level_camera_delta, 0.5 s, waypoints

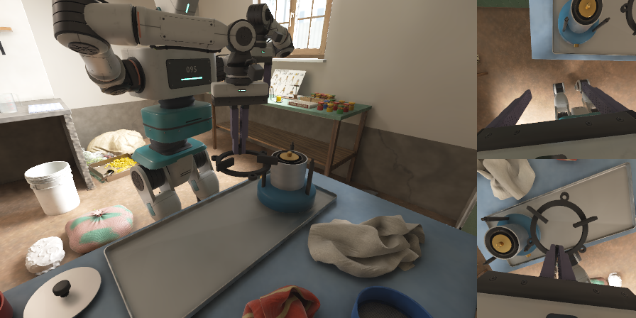R 1 225 543, -1 100 0, -97 -1 -24, 8. L 64 144 846, 0 100 0, -63 0 -78, 128. Camera 422, 0 43 90, 100 0 0

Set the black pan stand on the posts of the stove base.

R570475556499458499492 L500500500500500500500
